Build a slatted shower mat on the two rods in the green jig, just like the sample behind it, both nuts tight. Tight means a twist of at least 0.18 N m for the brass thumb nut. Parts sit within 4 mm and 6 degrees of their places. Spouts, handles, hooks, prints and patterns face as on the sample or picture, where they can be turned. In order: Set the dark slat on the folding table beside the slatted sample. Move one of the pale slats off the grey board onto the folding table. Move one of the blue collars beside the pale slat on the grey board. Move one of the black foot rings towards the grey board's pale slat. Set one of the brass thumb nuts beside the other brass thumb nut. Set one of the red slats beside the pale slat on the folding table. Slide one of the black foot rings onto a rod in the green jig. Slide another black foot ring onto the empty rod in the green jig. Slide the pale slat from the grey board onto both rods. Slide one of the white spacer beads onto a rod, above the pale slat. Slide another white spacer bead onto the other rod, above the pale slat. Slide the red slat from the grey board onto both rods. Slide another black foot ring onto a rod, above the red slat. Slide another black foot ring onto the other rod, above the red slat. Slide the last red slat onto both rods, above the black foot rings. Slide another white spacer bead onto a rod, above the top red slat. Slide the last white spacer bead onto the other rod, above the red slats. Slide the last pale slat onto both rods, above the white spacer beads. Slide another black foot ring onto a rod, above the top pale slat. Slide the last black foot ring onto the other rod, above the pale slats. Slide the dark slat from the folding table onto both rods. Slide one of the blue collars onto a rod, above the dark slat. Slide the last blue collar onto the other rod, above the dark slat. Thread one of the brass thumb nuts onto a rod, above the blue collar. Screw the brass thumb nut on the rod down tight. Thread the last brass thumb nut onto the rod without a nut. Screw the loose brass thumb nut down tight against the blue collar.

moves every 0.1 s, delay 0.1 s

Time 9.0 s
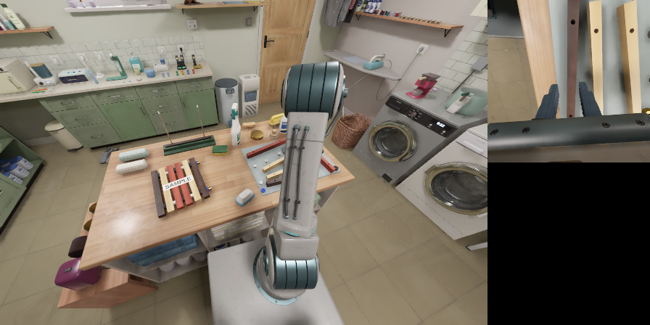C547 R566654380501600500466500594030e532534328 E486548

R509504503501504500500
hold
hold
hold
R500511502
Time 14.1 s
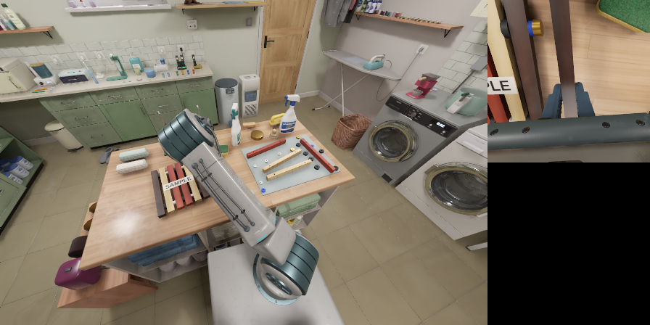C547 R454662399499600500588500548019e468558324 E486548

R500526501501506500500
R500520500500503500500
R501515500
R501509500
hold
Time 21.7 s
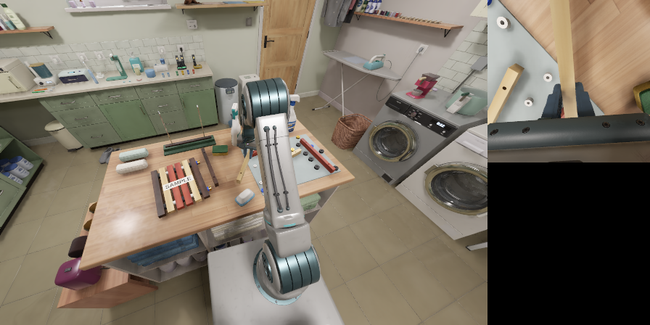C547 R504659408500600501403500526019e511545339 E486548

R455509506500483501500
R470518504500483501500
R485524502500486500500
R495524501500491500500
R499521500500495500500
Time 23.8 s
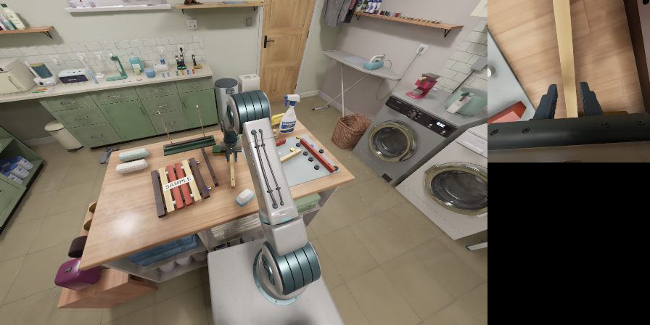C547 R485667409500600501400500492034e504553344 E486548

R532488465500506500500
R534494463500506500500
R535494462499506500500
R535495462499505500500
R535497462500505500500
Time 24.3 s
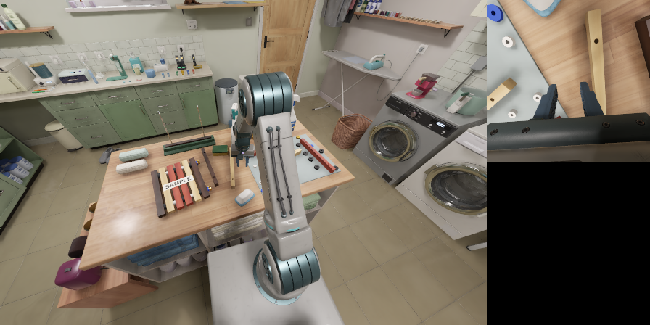C547 R501660392500600501400500502034e512538331 E486548

R535501462500506500500
R534503463499506499500
R532507465499506499500
R528509469499505500500
R522509477499504500500
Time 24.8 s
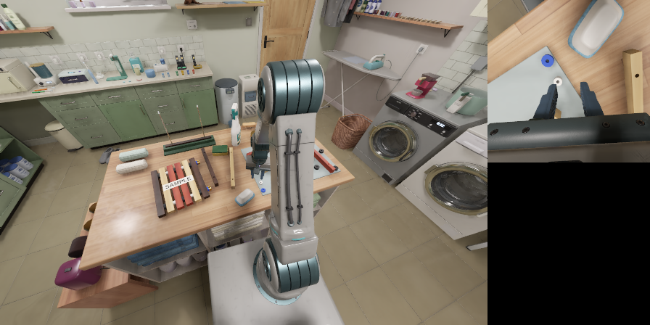C547 R519661372500600501401500512034e520530321 E486548

R514507485500503500500
R506504493
hold
hold
hold
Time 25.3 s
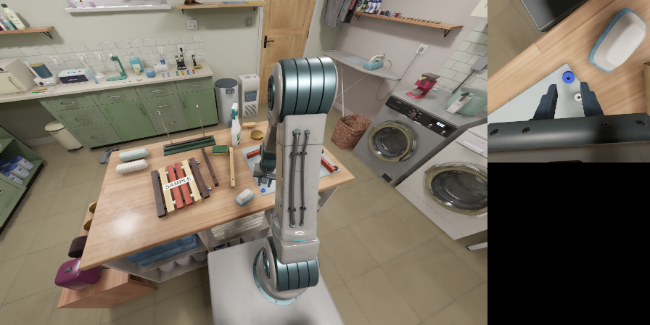C547 R526664365500600501401499517034e524530320 E486548

R500508500
R500516499
R500522500
R500522500
R500519500
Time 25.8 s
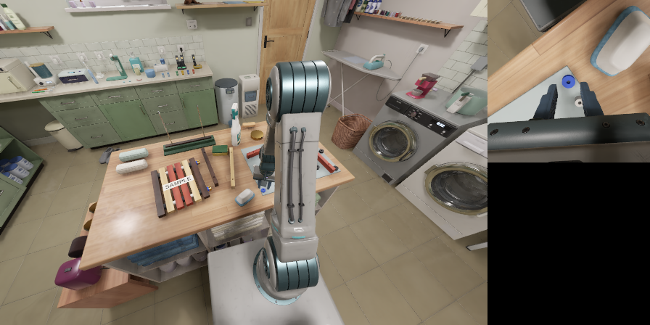C547 R526670364500600501401500517034e523533325 E486548

R500514499
R500508500
hold
hold
hold
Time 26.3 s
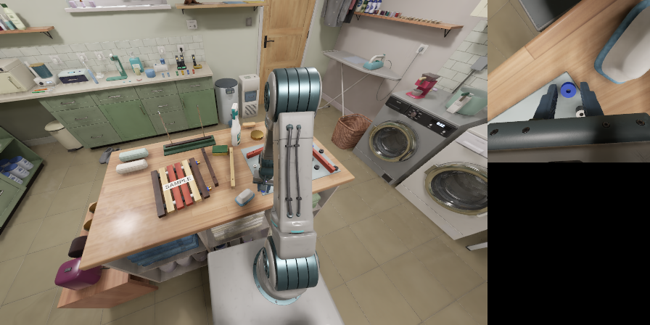C547 R526677365500600501401500517034e524537331 E486548

R500499499500500500479
hold
R500500500
hold
R500494500
R500484500
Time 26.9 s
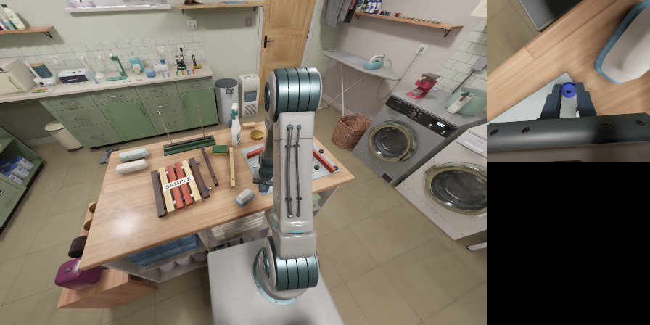C547 R525676364500600501401500517021e524536331 E486548

R503473502500502500500
R509466507500506500500
R519469516499507500500
R530482526499507500500
R537494533500507500500
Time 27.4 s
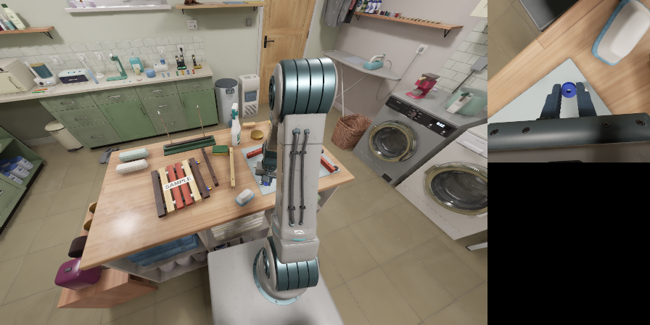C547 R530663368500600501403500523021e525530321 E486548

R540499535500506500500
R540501534501506500500
R539503534501506500500
R534510529500506500500
R524521521500507500500
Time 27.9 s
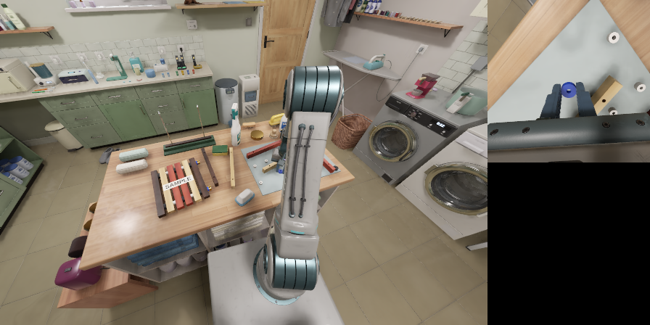C547 R550662385500600501406499534021e533536331 E486548

R513527512501506499500
R505524505501504499500
R501519501
R500516500
R500512499
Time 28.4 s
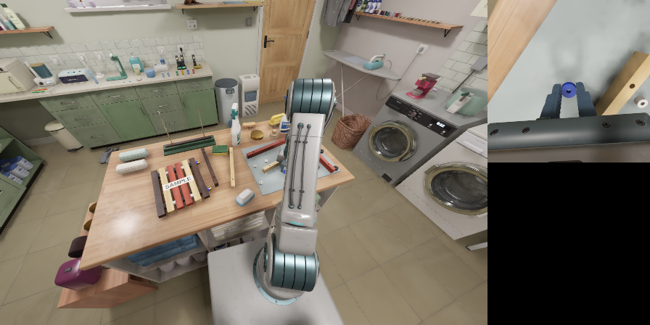C547 R557673392500600501409500542021e537545341 E486548

hold
R499501499
hold
hold
R500500500500500500518
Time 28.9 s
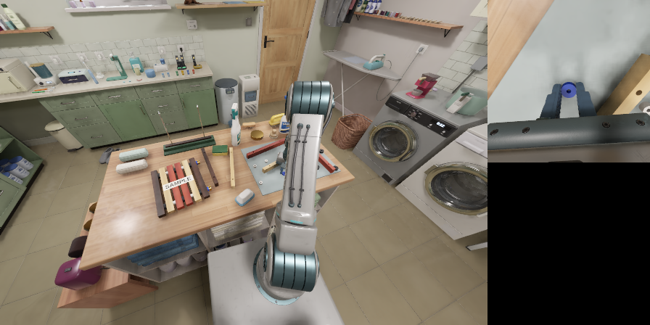C547 R557676391500600501409500542021e538547342 E486548

hold
hold
hold
R500494500
R500484500
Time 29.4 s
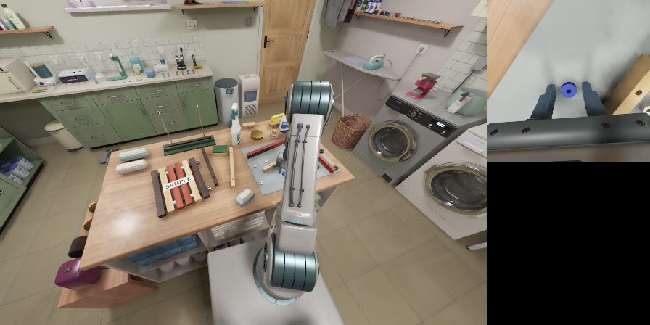C547 R557676391500600501409500542039e538547342 E486548

R507475501500501500500e496488489
R519471502500503500500
R532476504500505500500
R544485506500506500500
R551492506500507500500
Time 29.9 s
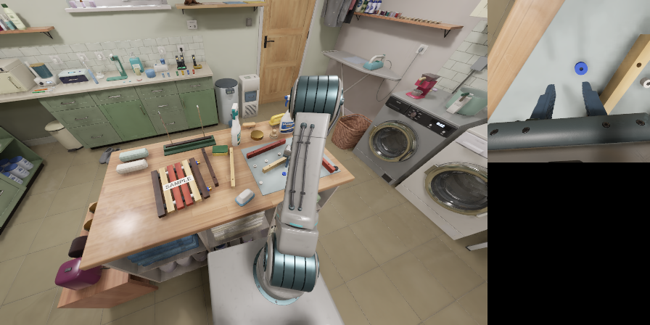C547 R567664393500600501412500547039e539542337 E486548

R552494507500508500500
R552494507500508500500
R552494506500508500500
R552495506500507500500
R552496506500507500500
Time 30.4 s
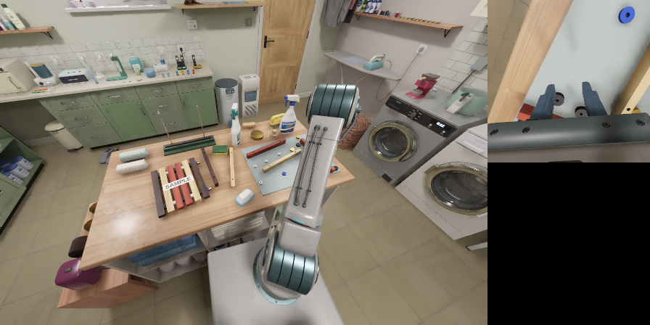C547 R595661396500600501419500559039e551548340 E486548

R552498507500507500500
R552501507500508500500
R550505506500508500500
R547509506500507500500
R538510505500506499500
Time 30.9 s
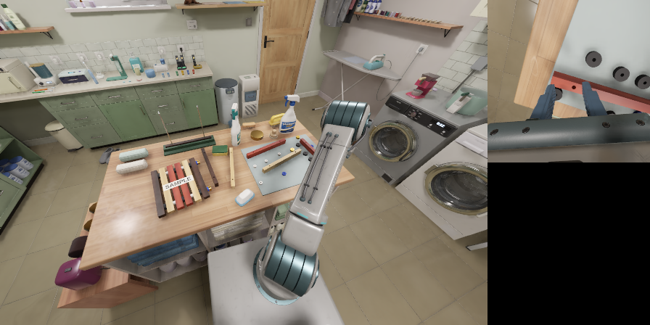C547 R622661399500600500428500569039e566559344 E486548

R526508503501504499500
R514504502501502500500
R506502501500501500500
hold
hold
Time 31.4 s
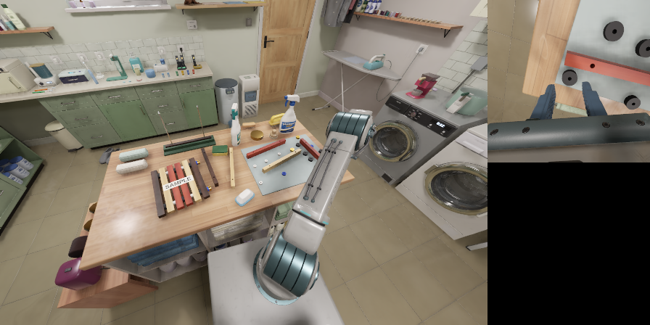C547 R632664400500600500432500573039e574569345 E486548

hold
hold
R500508500
R499516500
R499522500
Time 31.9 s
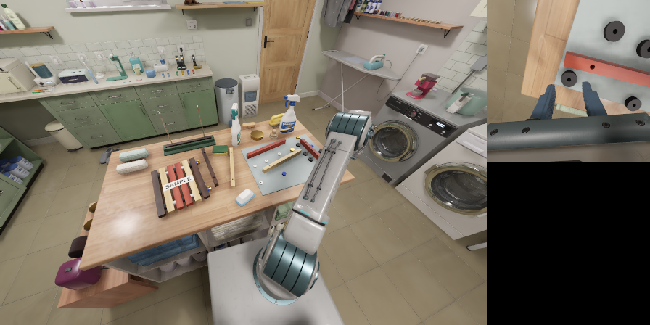C547 R632666400500600500432500573039e574569346 E486548

R499521501
R499519500
R500514500
R500508500
hold
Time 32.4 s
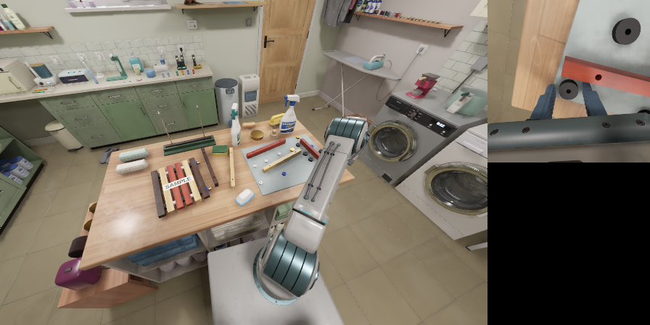C547 R632676400500600500432500573039e575575348 E486548

R500500500
hold
R500500500500500500479
hold
hold
hold
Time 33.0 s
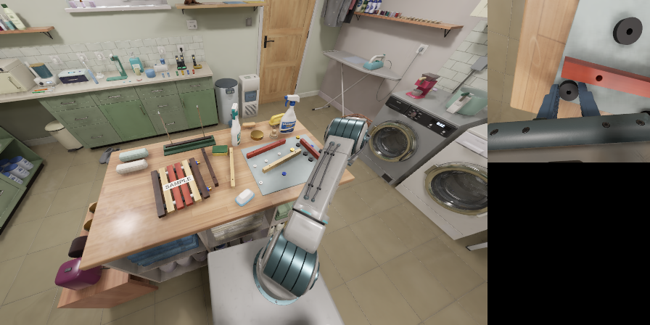C547 R632676401500600500432500573027e576575348 E486548

R500498500
R500489500
R499478500
R493468499500497500500
R484465499500494500500
R468475498500493500500
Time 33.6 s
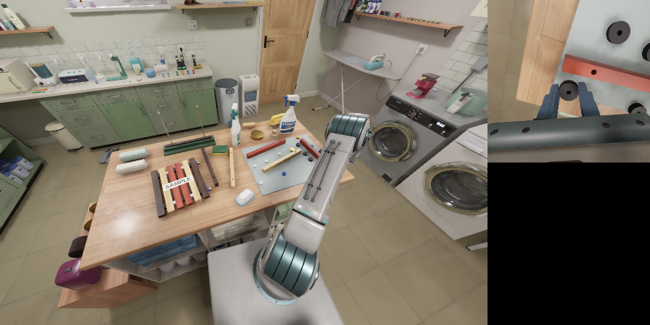C547 R631668400500600500431500572027e574570346 E486548

R455488497500494500500
R449497498500494500500
R448499498499494500500
R449500497499494500500
R449500497500494500500
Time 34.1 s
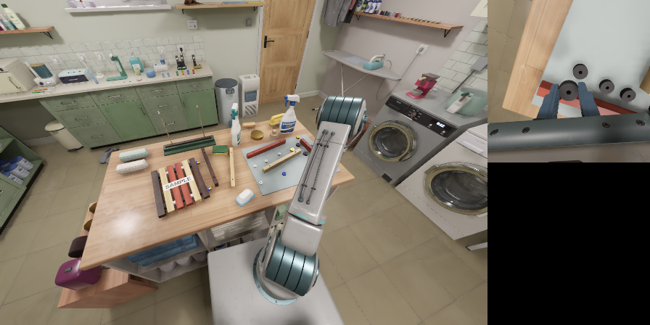C547 R608661400501600501423500563027e560555343 E486548

R448501497500494501500
R451505498500494501500
R462516498499494500500
R476525499499494500500
R489526500500496501500
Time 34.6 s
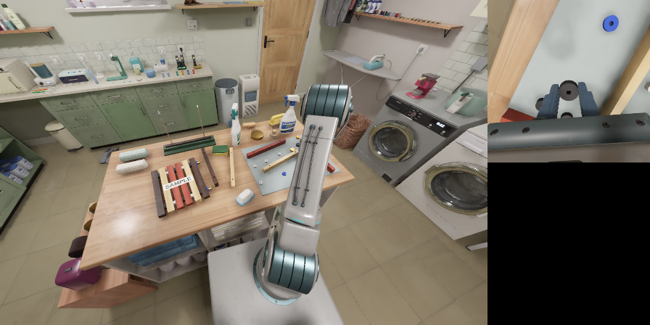C547 R583664398500600500416500554027e548549342 E486548

R497522500
R500518499
R500515500
R501508500
hold
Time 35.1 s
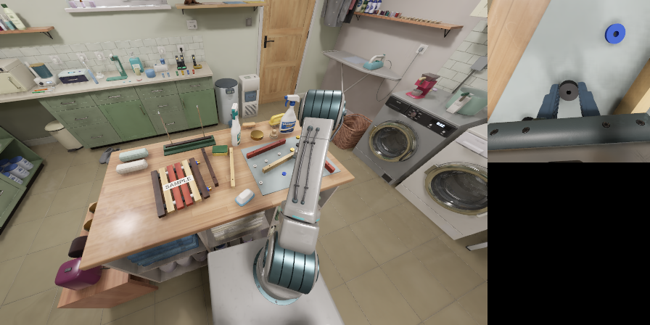C547 R580676398500600500414500551027e549554346 E486548

hold
R499500500
hold
hold
R500500500500499500510
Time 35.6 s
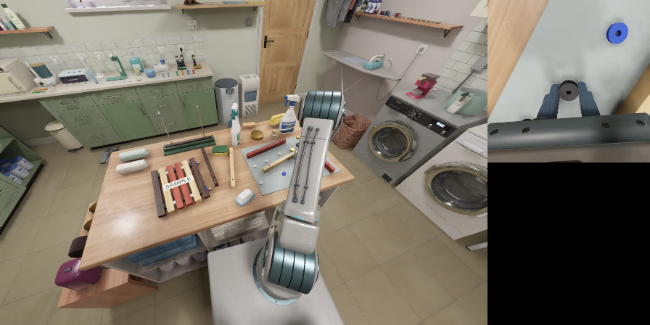C547 R580676398500600500414500551027e549554346 E486548

R500500500500499500509
hold
hold
R500493500
R500482500
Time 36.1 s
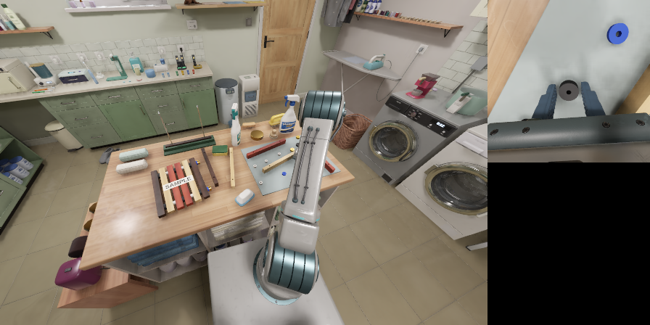C547 R580676398500600500414500551036e549554346 E486548

R502474507502499499500
R504471520505496498500
R507476536509493497500
R510484549512491496500
R511490556514490496500
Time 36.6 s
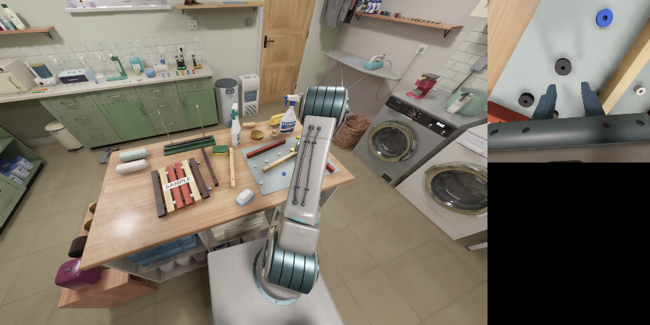C547 R582664406502600507411498546036e548550343 E486548

R511492558515489496500
R512492558515489496500
R512493558515489495500
R511496558515489495500
R510499558516489496500
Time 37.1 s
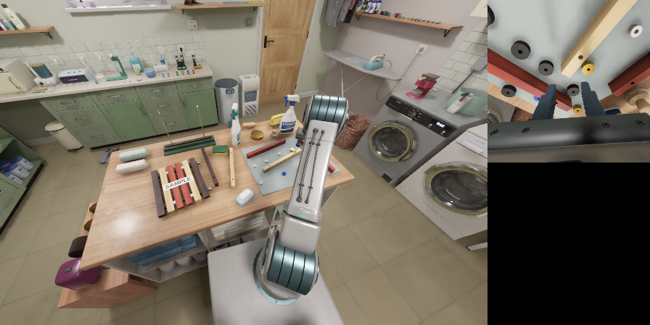C547 R588660437506594533404497526036e554559348 E486548

R510503555516489496500
R510506550515490496500
R508508541512492496500
R505507528509494497500
R502505516506496499500
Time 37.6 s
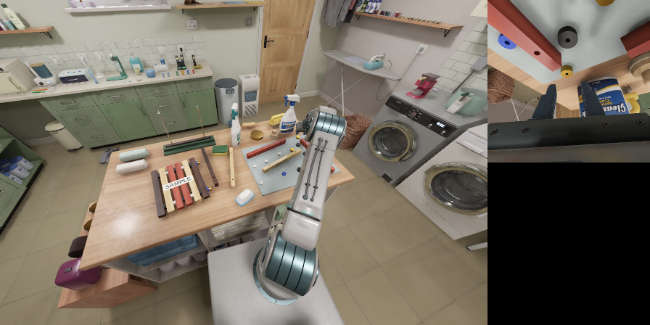C547 R593661464504583556400500507036e563577355 E486548

R501502506
hold
R500499500
hold
hold
R500509503
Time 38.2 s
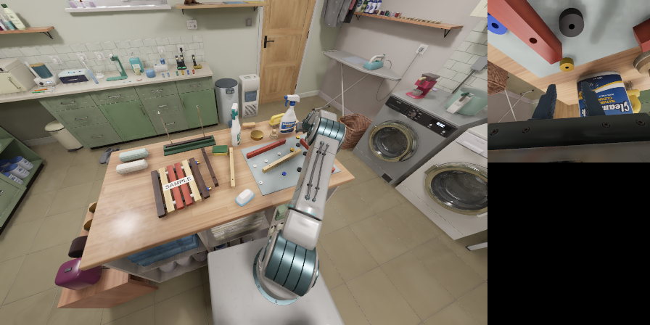C547 R593662468503580560400501504036e566581356 E486548

R500517505
R500523505
R501521505
R501519504
R500515504
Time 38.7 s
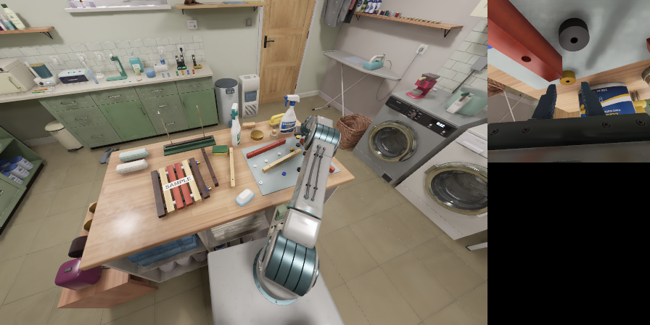C547 R594671470503580560400501504036e566589358 E486548

R500508502
hold
hold
hold
R500500500500500500478
hold
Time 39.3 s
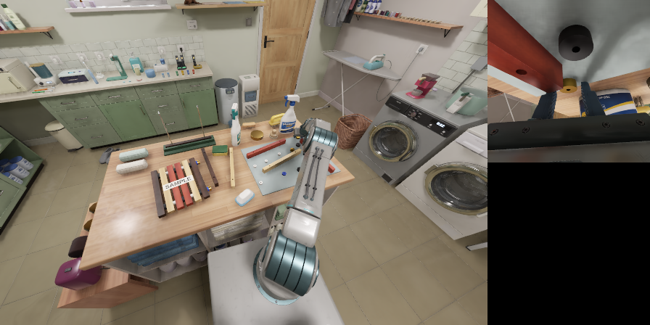C547 R594674471503580560400501504036e566593359 E486548

hold
hold
R500498500
R500489500
R499479500500498500500
R498471498500492500500
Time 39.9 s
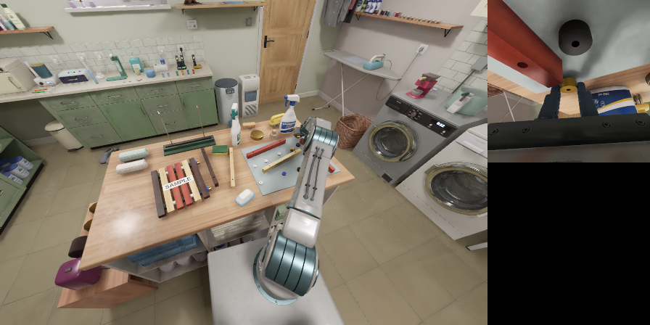C547 R594672471503580561400501504025e566591359 E486548

R495471496500486500500
R487476489500483500500
R477484480500482500500
R469491472500482500500
R465496467500482500500
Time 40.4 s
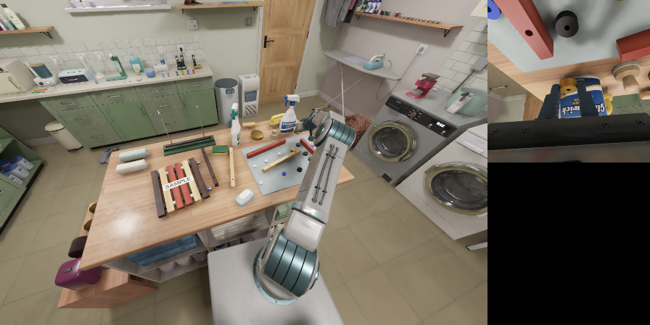C547 R586660465487580559403501477025e571581353 E486548

R463500466499482501500
R463501466499482501500
R467505469500482500500
R472509473500482500500
R481517481500482501500
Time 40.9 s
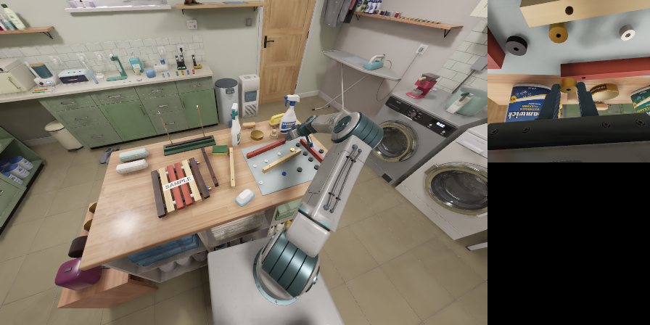C547 R568661448469580551415502447025e578570343 E486548

R490523490500484501500
R497524497500489500500e505521507
R498520499499494500500e501516507
R498517499e502513505
R500514500e502510503
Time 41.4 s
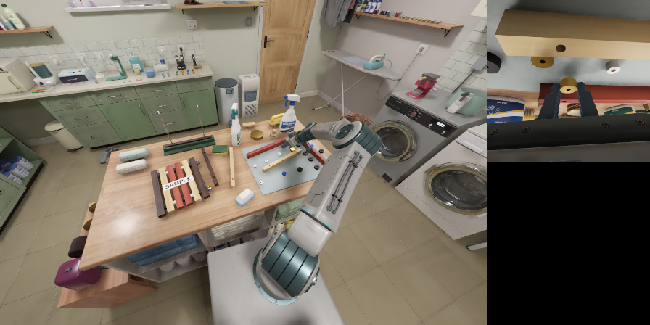C547 R564672444459580543428500430025e583578344 E486548

R501509500e501506502
Re500501501
hold
hold
R500500500500500500510
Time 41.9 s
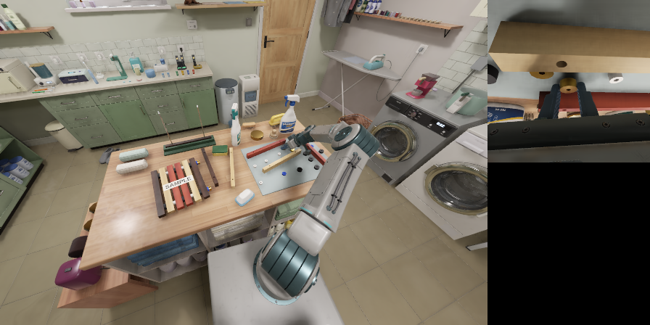C547 R564675444459580543428500430025e584581345 E486548

R500500500500500500508
hold
hold
R500498500
R500488500
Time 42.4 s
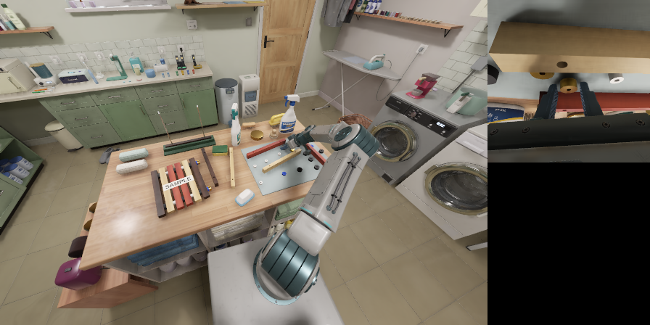C547 R564675444459580543428500430033e584581345 E486548

R500476500
R502465498495503497500
R506460497490506493500
R518464495487508491500
R532474492486509490500
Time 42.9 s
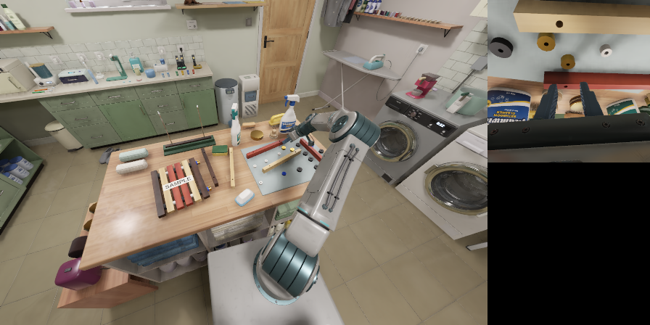C547 R566660443466586537424499435033e577570344 E486548

R544484490486509490500
R547490489486509490500
R548496488485509490500
R548501489485509490500
R547506489486509491500
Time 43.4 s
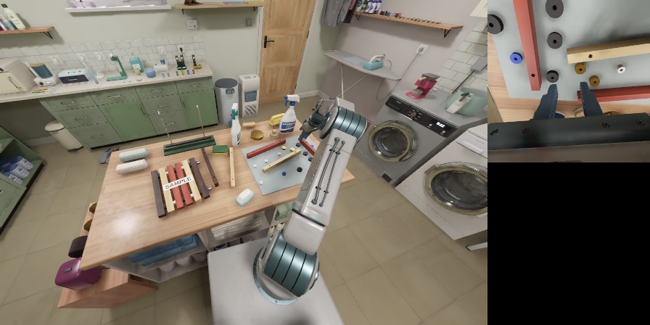C547 R590653437488598517414498449033e569568348 E486548

R544509489487508491500
R534509492490506493500
R522508495494504495500
R511504497
R503501498499501499500
